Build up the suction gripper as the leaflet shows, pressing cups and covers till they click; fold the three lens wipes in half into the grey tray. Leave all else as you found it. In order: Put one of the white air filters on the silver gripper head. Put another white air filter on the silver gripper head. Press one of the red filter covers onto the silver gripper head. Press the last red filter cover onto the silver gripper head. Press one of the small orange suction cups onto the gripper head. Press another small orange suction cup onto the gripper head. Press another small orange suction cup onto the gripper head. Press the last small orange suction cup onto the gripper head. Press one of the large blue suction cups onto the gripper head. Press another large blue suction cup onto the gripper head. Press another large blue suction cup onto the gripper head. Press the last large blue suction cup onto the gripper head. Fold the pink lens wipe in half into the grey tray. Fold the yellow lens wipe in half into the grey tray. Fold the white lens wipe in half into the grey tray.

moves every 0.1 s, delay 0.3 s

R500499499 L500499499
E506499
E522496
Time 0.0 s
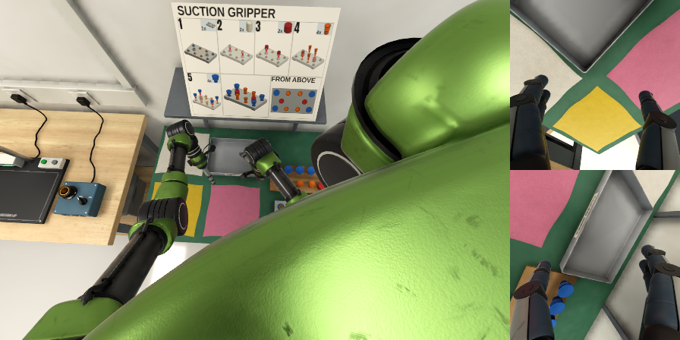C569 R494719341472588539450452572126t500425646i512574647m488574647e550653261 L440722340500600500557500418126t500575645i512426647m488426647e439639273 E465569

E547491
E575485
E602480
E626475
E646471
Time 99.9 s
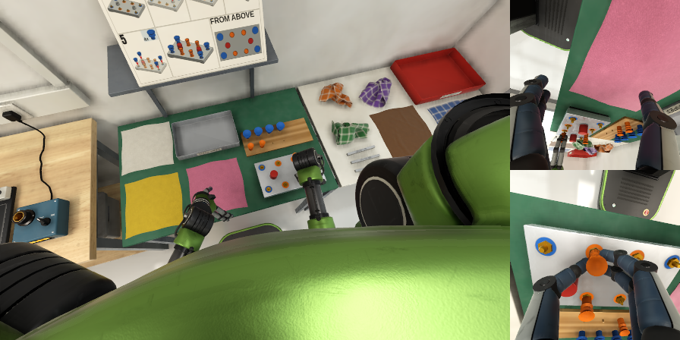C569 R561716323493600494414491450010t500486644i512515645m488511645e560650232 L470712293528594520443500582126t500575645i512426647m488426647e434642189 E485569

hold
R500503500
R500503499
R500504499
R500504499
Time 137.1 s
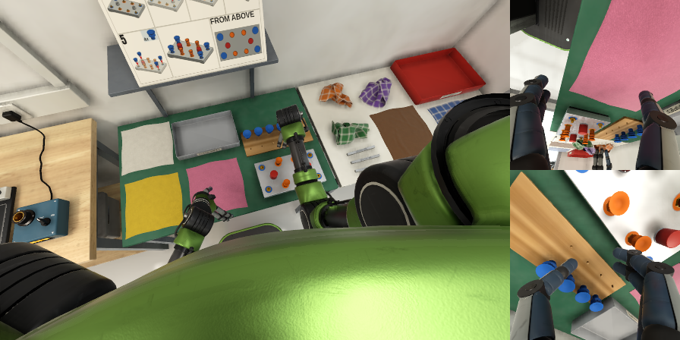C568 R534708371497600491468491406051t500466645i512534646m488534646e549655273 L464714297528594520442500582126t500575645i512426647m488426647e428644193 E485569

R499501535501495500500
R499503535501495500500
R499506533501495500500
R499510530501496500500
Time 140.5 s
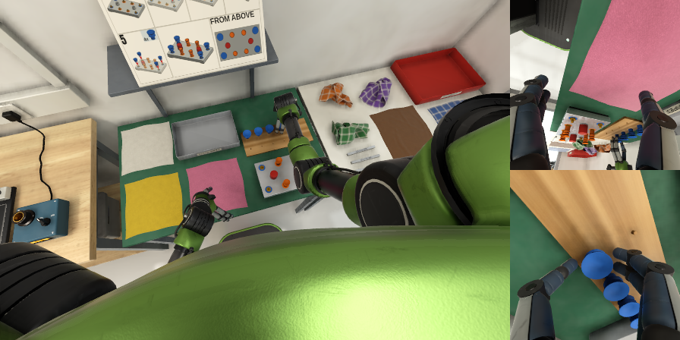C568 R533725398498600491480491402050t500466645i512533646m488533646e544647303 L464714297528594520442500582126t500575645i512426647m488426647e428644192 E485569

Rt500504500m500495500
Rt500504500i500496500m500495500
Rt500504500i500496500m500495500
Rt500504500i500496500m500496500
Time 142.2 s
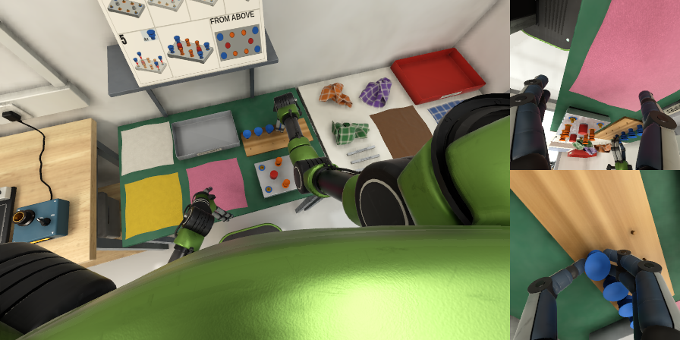C568 R533725398498600491480491402019t500482642i512520645m488518645e544647303 L464714297528594520442500582126t500575645i512426647m488426647e428644192 E485569

R501483499
R501477498
R502472498
R504470494500501500500
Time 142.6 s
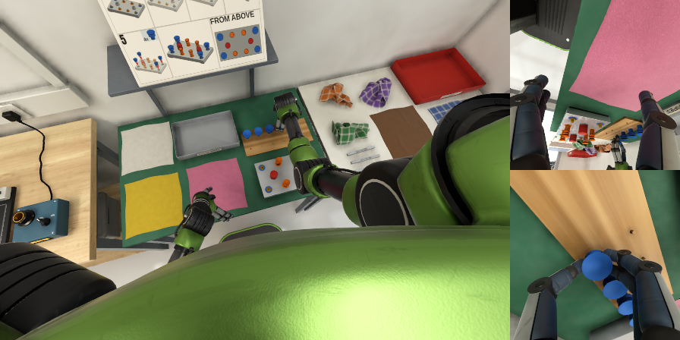C568 R533724398498600491480491402021t500481643i512520646m488519646e544647302 L464714297528594520442500582126t500575645i512426647m488426647e428644192 E485569

R508471490500503500500
R513476484499507500500
R517481481499511500500
R519488478499514500500
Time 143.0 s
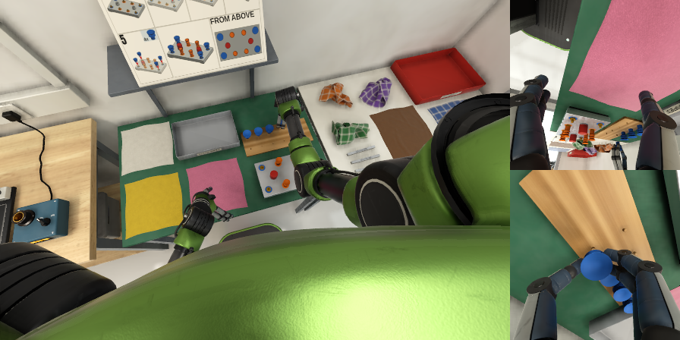C568 R533717398498600492480491402023t500480643i512521646m488519646e545648300 L464714297528594520442500582126t500575645i512426647m488426647e428644192 E485569

R519493478499516500500
R519498477499517500500
R519499477499517500500
R519500477499517500500
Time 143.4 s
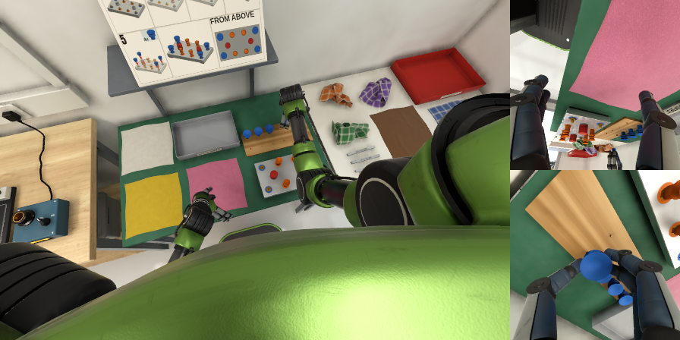C568 R538709392497600491470491405025t500479644i512521646m488520646e547650294 L464714297528594520442500582126t500575645i512426647m488426647e428644192 E485569

R520499477499518500500
R520499478499518499500
R519499478499517499500
R519500478499517499500
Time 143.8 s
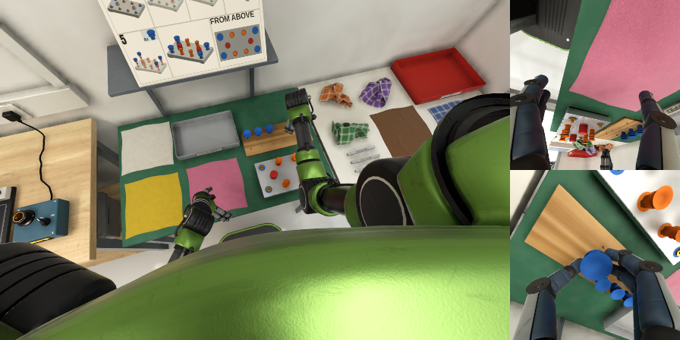C568 R544708384495600491452490413026t500478644i512522646m488520646e548652288 L464714297528594520442500582126t500575645i512426647m488426647e428644192 E485569

R519500477499517500500
R519499477500518500500
R519499477500518500500
R519499477499517500500
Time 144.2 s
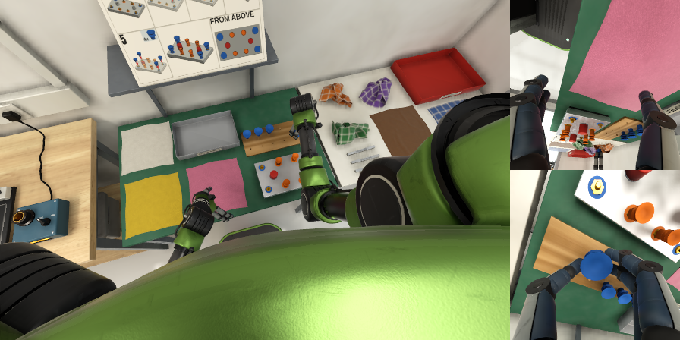C568 R551708377494599491435490425026t500478644i512522646m488520646e549654283 L464714297528594520442500582126t500575645i512426647m488426647e428644192 E485569

R519500477499517500500
R520501477499516499500
R520503477499515499500
R519507477499511500500
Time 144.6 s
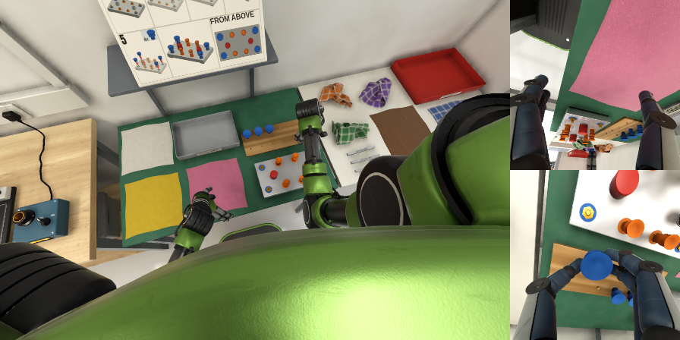C568 R556708371492599493423489438026t500478644i512522646m488520646e550655277 L464714297528594520442500582126t500575645i512426647m488426647e428644192 E485569

R517511479500508500500
R513515484
R509516490
R505514494
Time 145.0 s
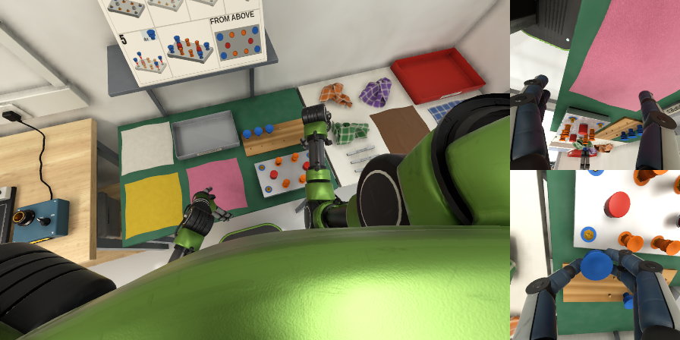C568 R564709363491599493412489454026t500478644i512522646m488520646e551655272 L464714297528594520442500582126t500575645i512426647m488426647e428644193 E485569

R502510497
hold
hold
R500500500
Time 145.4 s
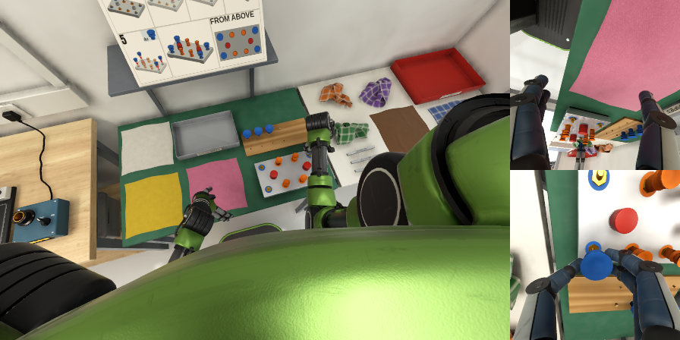C568 R567714359491599494410489457026t500478644i512522646m488520646e551656269 L463714297528594520442500582126t500575645i512426647m488426647e428644193 E485569

hold
hold
hold
R499500499500500498500
R498500499501500497500
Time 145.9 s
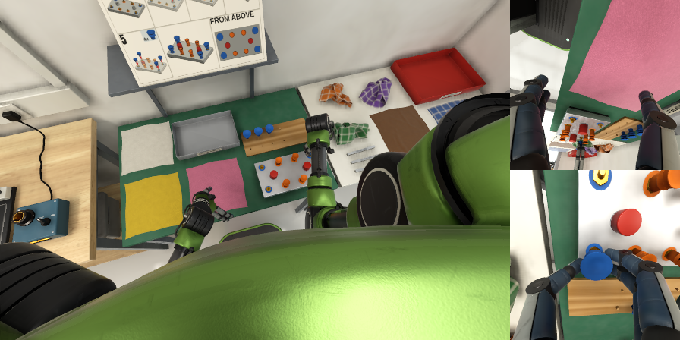C568 R567716359491599494410489457026t500478644i512522646m488520646e551656268 L464714297528594520442500582126t500575645i512426647m488426647e428644193 E485569

R498500498
hold
R500500499
R500502499
R500503499
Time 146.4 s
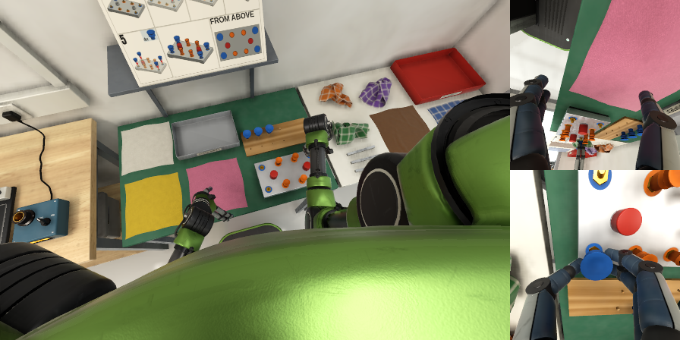C568 R567716358493600494410491457026t500478644i512522646m488520646e551656268 L463714297528594520442500582126t500575645i512426647m488426647e428644193 E485569

R500503499
R500503499
R500503499
hold
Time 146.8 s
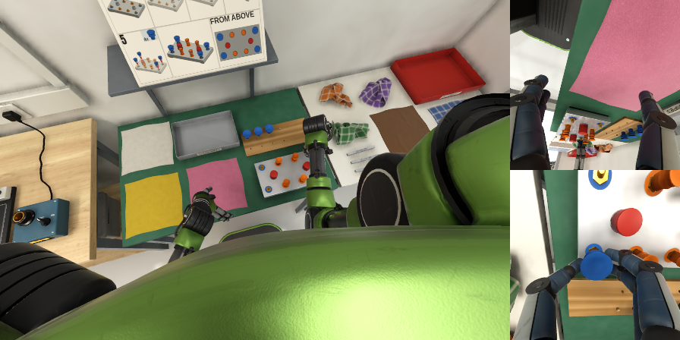C568 R567716358494600494410492457026t500478644i512522646m488520646e551656268 L464714297528594520442500582126t500575645i512426647m488426647e428644193 E485569

hold
hold
hold
R500501499
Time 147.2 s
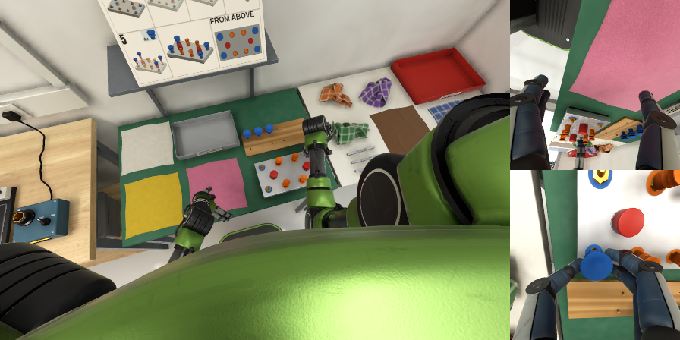C568 R567718358494600494410492457026t500478644i512522646m488520646e551656268 L464714297528594520442500582126t500575645i512426647m488426647e428644193 E485569

R500502499
R500504499
R500504500i500475489m500476489
R500504500
R500504500
R500504499
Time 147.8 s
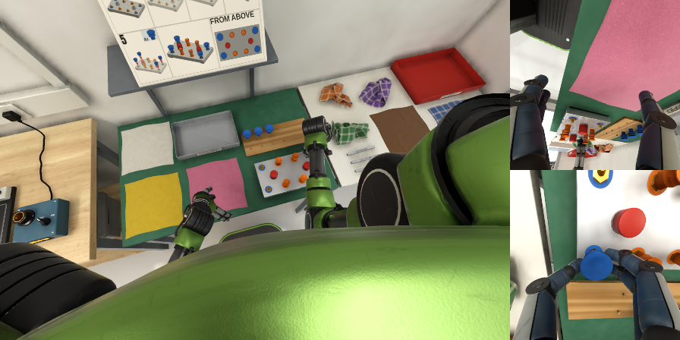C568 R567718358494600494410492457026t500478644i512522646m488520646e551656268 L464714297528594520442500582126t500575645i512426647m488426647e428644193 E485569

R500505499
R500507499
R500508499
R500509499
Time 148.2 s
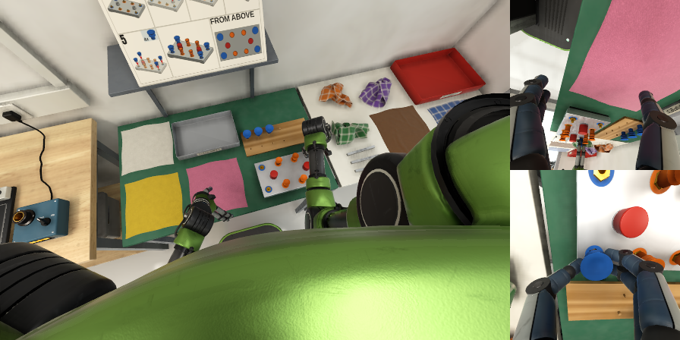C569 R573717354494600495410492458026t500478644i512522646m488520646e557653264 L470712293528594520443500582126t500575645i512426647m488426647e434642189 E485569

R500510499
R500510499
Rt500528487i500477492m500477492
R500509499
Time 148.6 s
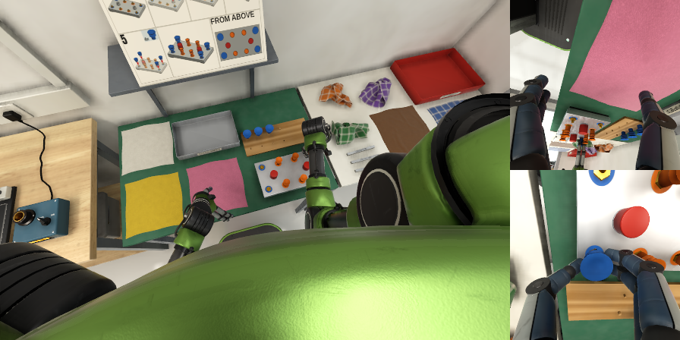C569 R573717355494600495410492458026t500478644i512522645m488520646e557653265 L470712294528594520443500582126t500575645i512426647m488426647e434642189 E485569

hold
hold
R499508499
R499506499
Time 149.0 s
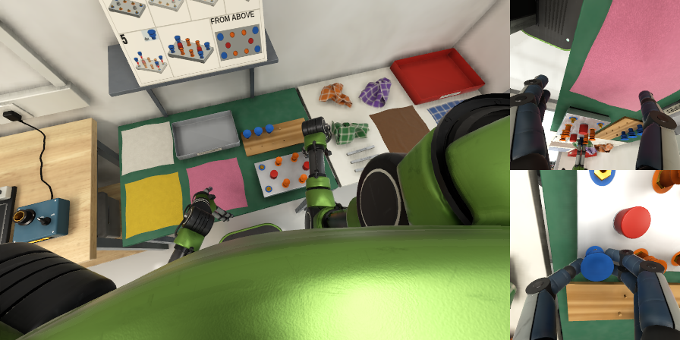C569 R574718355494600495410492458026t500479643i512523646m488521646e557653265 L470712294528594520443500582126t500575645i512426647m488426647e434642190 E485569

R499504499
R499503499
R499501499
R499499499
R499498499
R499497499
